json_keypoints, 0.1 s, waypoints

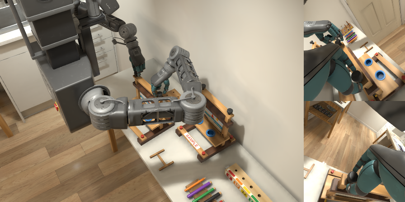R 389 -79 314, 0 1 -100, -99 17 1, 20, tips 15 23 124, 15 71 126, 7 44 74, -10 41 66. L 370 122 315, 0 1 -100, 6 100 1, 20, tips 15 -23 124, 15 -71 126, 7 -44 74, -10 -40 66. Base. Camera -153 -946 1366, 34 59 -73, 85 -52 -3
{"right": {"points": [389.2, -79.6, 434.0, 408.1, -81.9, 313.9, 369.2, -75.2, 314.1], "thumb": [15.2, 22.9, 124.2], "index": [15.0, 71.3, 125.7], "middle": [6.6, 43.6, 73.7], "ring": [-10.2, 40.5, 66.1]}, "left": {"points": [369.3, 120.9, 434.9, 370.9, 141.7, 315.1, 368.4, 102.1, 314.8], "thumb": [15.1, -22.6, 124.2], "index": [14.8, -71.0, 125.6], "middle": [6.7, -43.5, 73.8], "ring": [-9.9, -40.2, 65.6]}, "base": [0.0, 0.0, 0.000]}

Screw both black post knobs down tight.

{"right": {"points": [388.6, -78.6, 433.3, 408.5, -78.2, 313.3, 368.9, -79.8, 313.3], "thumb": [15.6, 22.3, 124.2], "index": [14.9, 70.9, 125.7], "middle": [6.5, 43.5, 73.1], "ring": [-10.2, 40.7, 65.3]}, "left": {"points": [369.2, 120.6, 434.9, 366.1, 141.1, 315.0, 372.2, 101.6, 314.8], "thumb": [15.0, -22.5, 124.2], "index": [15.5, -70.8, 124.8], "middle": [6.6, -43.5, 73.3], "ring": [-9.9, -40.2, 65.7]}, "base": [0.6, 0.0, 0.000]}
